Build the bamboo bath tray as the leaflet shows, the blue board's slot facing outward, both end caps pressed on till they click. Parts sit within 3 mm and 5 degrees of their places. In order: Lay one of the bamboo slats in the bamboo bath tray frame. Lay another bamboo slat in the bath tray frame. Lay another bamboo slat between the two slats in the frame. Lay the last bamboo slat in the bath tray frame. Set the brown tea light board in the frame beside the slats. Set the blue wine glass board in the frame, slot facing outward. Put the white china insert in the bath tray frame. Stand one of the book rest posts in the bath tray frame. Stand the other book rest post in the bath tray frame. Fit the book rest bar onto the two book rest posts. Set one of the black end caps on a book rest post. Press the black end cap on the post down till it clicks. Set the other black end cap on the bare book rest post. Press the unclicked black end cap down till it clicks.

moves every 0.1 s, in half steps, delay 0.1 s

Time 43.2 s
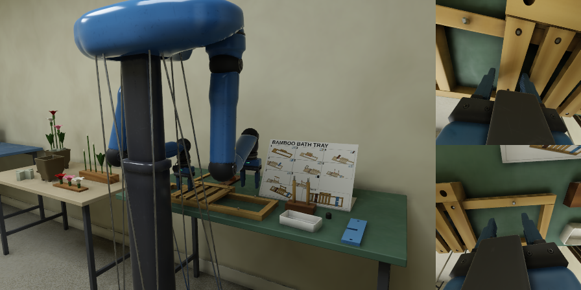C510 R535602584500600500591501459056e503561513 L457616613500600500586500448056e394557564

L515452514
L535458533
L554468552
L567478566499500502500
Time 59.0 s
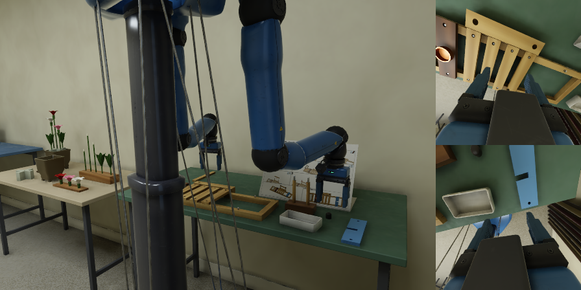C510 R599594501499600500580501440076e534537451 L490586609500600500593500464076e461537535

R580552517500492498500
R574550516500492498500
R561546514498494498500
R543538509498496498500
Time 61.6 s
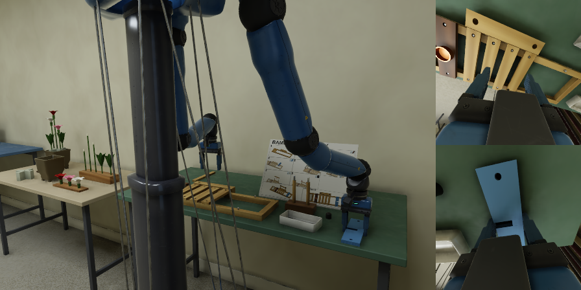C510 R620622506500600500585500447058e559529466 L490586609500600500593500464076e461537535

R492460501500484500500
R481458503500474500500
R469464505500466502500
R462470508500464500500
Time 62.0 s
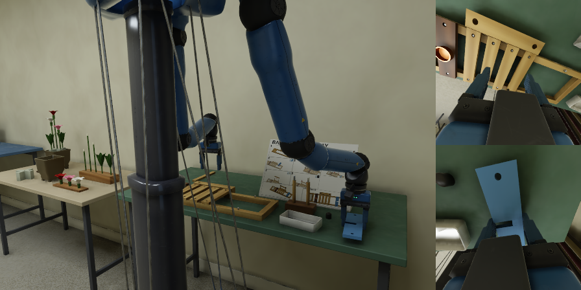C510 R618616506500600500591500458058e555531464 L490586609500600500593500464076e461537535

R460476510500462500500
R458480509500462500500
R458480511500464500500
R457482513500464502500
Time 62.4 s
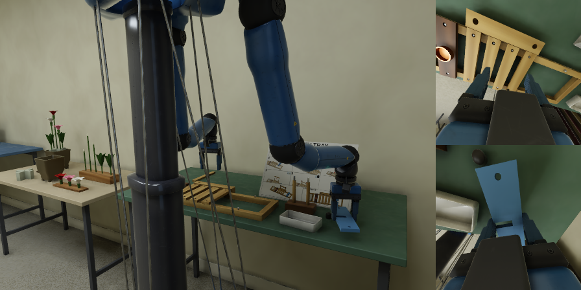C510 R609610508500600500599500485058e547534461 L490586609500600500593500464076e461537535

R455482515500462502500
R455484515500462500500
R455486517500462500500
R454486519500464500500
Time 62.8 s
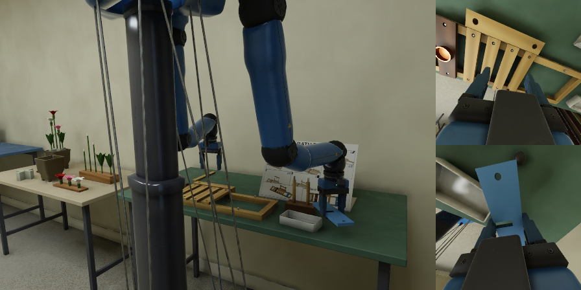C510 R600606511500600500599500514058e541535458 L490586609500600500593500464076e461537535

R456486519500464500500
R456488519500462502500
R456490521502462502500
R456490521502464500500
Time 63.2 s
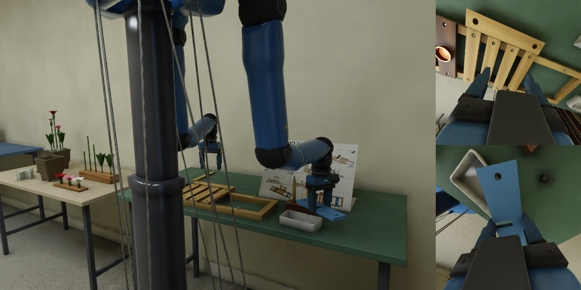C510 R590603516500600499591500541058e537536457 L490586609500600500593500464076e461537535

R456490521500464500500
R456492523500462500500
R455492525500462500500
R455494525500464502500
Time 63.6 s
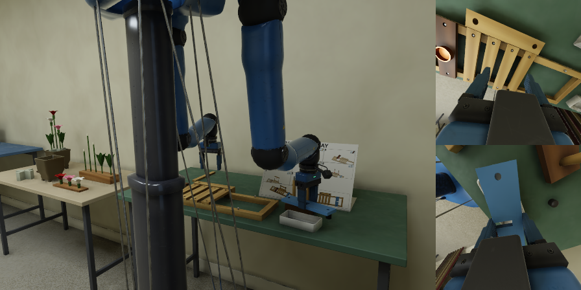C510 R580601521500600500575500566058e534537455 L490586609500600500593500464076e461537535

R457494527500464502500
R459494528500462500500
R459494528500462500500
R459496530502464500500
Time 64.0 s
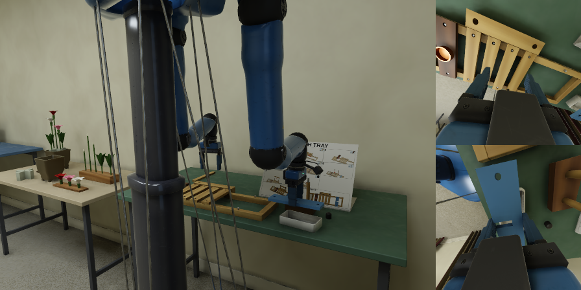C510 R571600527500600499554501584058e533536456 L490586609500600500593500464076e461537535

R459496530502464500500
R459498530500462500500
R461498530500462502500
R460498532500464502500
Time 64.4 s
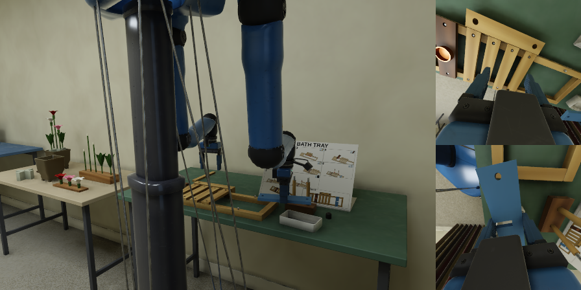C510 R562600533500600499527500596058e533536459 L490586609500600500593500464076e461537535

R460498532500464500500
R462500532500462500500
R464500535502462500500
R464502533502464500500
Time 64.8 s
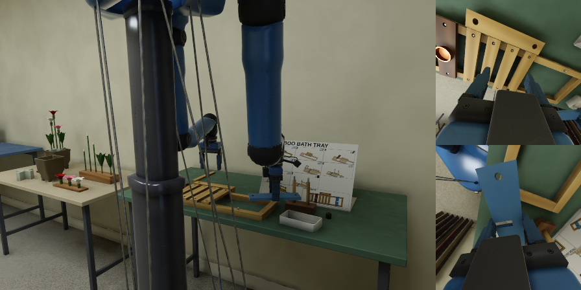C510 R552600542500600499495501600058e533535465 L490586609500600500593500464076e461537535

R464502535500464500500
R466502535500464500500
R466504535500462500500
R466506535500462502500
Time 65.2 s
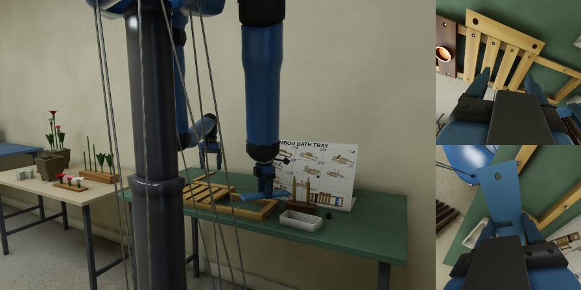C510 R545601548501600499471501596058e532534470 L490586609500600500593500464076e461537535

R468504537500464502500
R470506538502464500500
R470508538502462500500
R472508538500462500500
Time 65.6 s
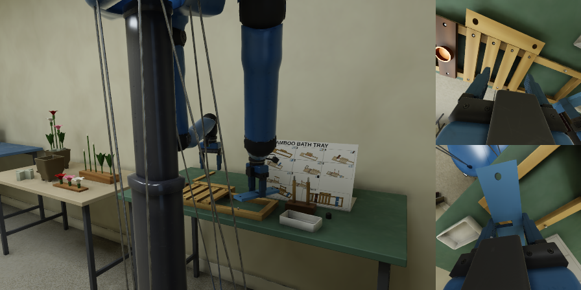C510 R538602556500600499445501583058e531532478 L490586609500600500593500464076e461537535

R474508538500464500500
R474510536502464500500
R478510533502466500500
R484510524500474500500
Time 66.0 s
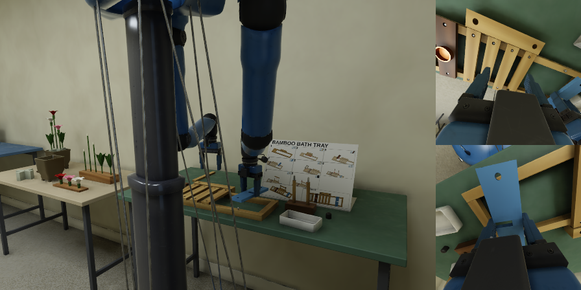C510 R532605565500600500423501564058e529528487 L490586609500600500593500464076e461537535

R492510515500480500500
R497504508
hold
R500498500
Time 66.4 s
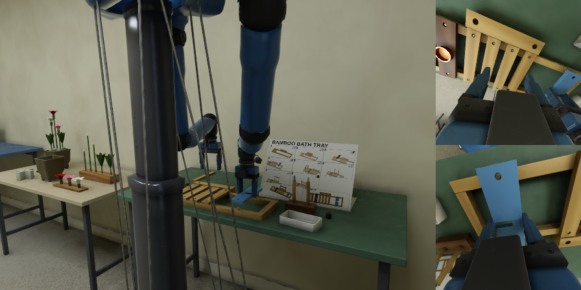C510 R530607569501600500414501552058e529525492 L490586609500600500593500464076e461537535

hold
R500502500
R500514500
R500528502500498502500
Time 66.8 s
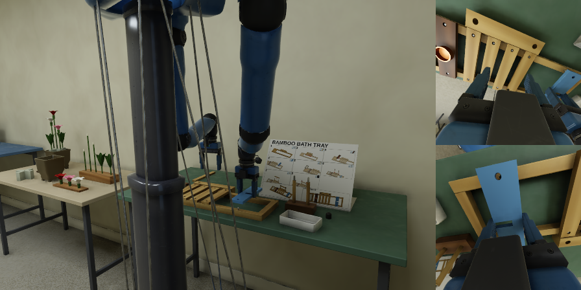C510 R530608569500600500415501552058e529525493 L490586609500600500593500464076e461537535

R502530502
R502524500
R500520500
R498518498
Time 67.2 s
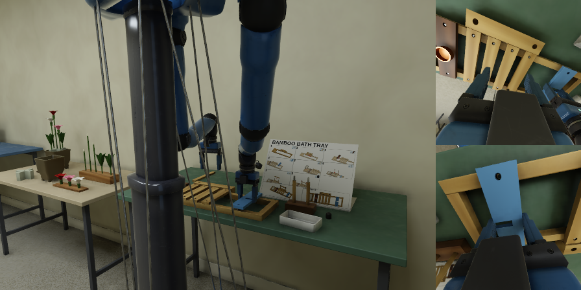C510 R530614569500600500414500551058e529523496 L490586609500600500593500464076e461537535

hold
R500502500
hold
R500500500
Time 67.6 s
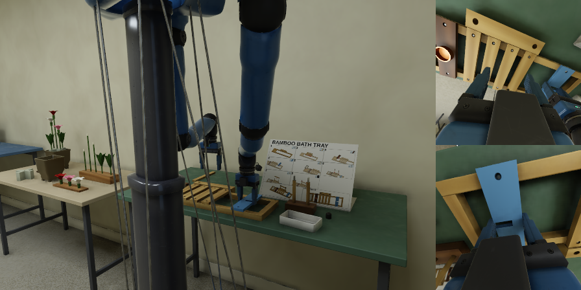C510 R530616569500600499414500551058e529522497 L490586609500600500593500464076e461537535

R500500500500500500536 L500500500500500500518
hold
hold
hold
R500500500
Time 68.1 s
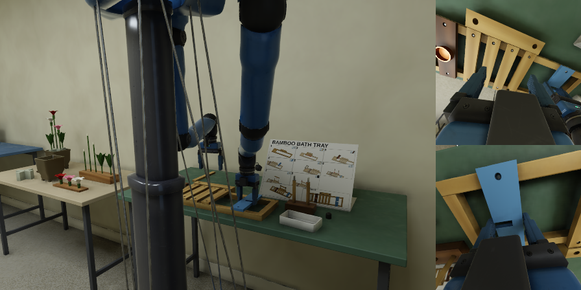C510 R530616569500600499414500551068e529522497 L490586609500600500593500464094e461537535

hold
R500496500 L502500498500502500500
R502478498502504500500 L517502484500512500500
R507460493500508500500 L532504467500522500500
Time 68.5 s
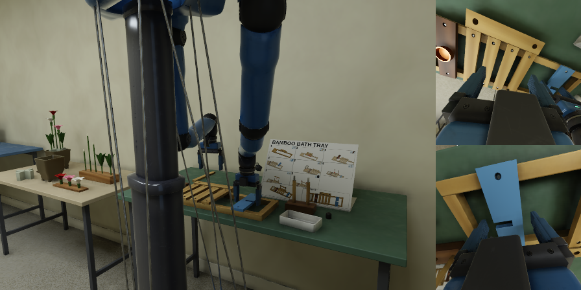C510 R530615569500600499414500551094e529522497 L490586609500600500593500463094e461537535

R526462478500514500500 L546506453500530500500
R545476461500522500500 L555508446500536500500
R564490443500530500500 L560508443500538500500
R578496434500536500500 L562508441500536500500
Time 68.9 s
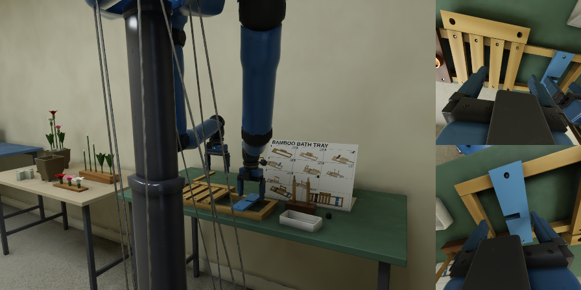C510 R535608565500600500420500560094e531527488 L499588600500600500583500444094e460537531

R583500428500538500500 L562510441500536498500
R583500428498538500500 L562512441498536498500
R583500428498536500500 L560510441498538500500
R584500431500536500500 L562510441500538500500
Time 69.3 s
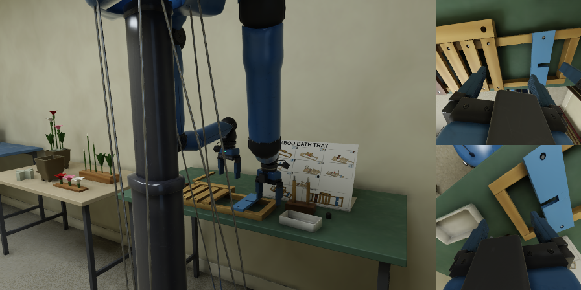C510 R553608549499600500440499580094e535533473 L513590587500600500564500423094e458537528

R582500430500536500500 L562510441500536498500
R583498428498536498500 L563510439498536498500
R584496429498536498500 L563510439498536500500
R584496431498536498500 L564510442500536500500
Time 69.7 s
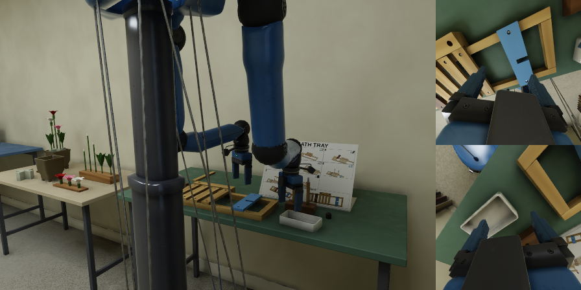C510 R571607534499600501464499593094e536535463 L526593573500600500540500408094e459537529

R582496430498536500500 L564510441500538500500
R584492431500536500500 L562510441498538498500
R584492431500536498500 L562510441498536498500
R582490430498536498500 L562512441498536500500
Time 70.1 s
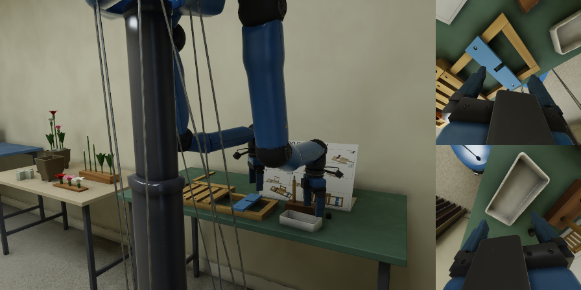C510 R589606518499600501491499600094e538536458 L540595560500600501512501401094e465537532

R582488430498536500500 L562510441498536500500
R584486431498536500500 L562510441500536500500
R582486432498536498500 L562512441500538500500
R575488437498534498500 L560512441498538500500
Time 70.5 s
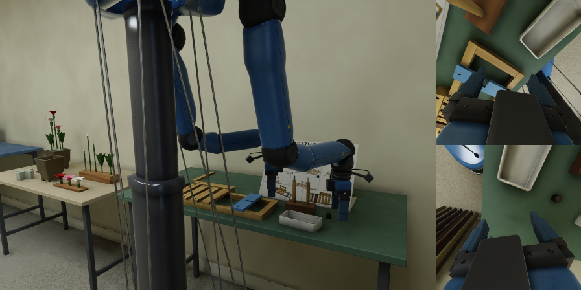C510 R607604503499600501519499598094e543535457 L554598547499600500485500401094e475536532

R561494451498528500500 L560512441498536498500
R544498465500522500500 L560512441500536498500
R523498481500512498500 L557514446500536500500
L553514450498534500500
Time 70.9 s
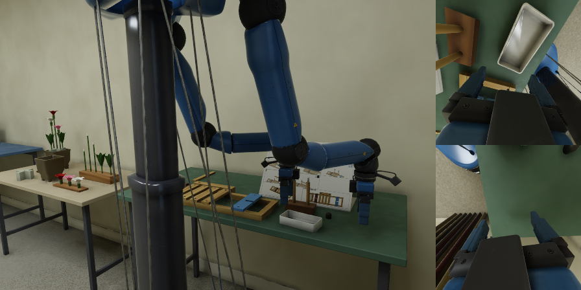C510 R621602492499600501540499592094e549534457 L567601534500600501457500410094e488532530

R500500500498500500500 L539514462498528498500
L527514474500520498500
R498498502 L512508488500510500500
L505500497
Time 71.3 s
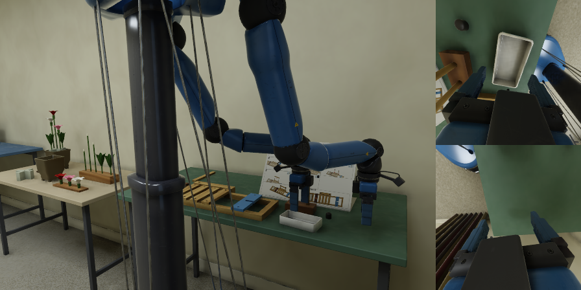C510 R622602491500600500542500591094e550534457 L576604525500600500439500421094e498528528

hold
hold
L498522500500502500500
L496542499
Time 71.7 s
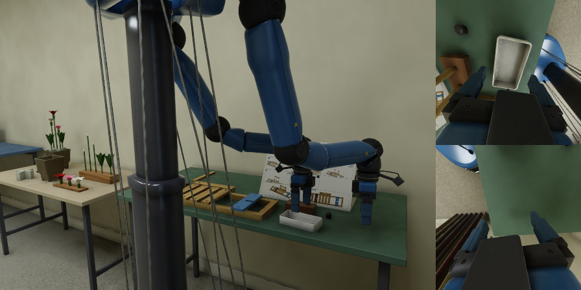C510 R621602491500600500541500591094e550534457 L577605524500600500438500422094e499528528

L496546497
L500540498498500498500
L500532500
L498522502
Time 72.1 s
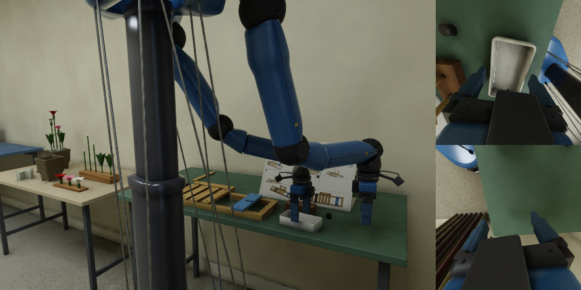C510 R622602491500600500541500591094e550534457 L576615524500600500437500422094e502526527

L500510500
L500502500
L500500500
hold
L500500500500500500460
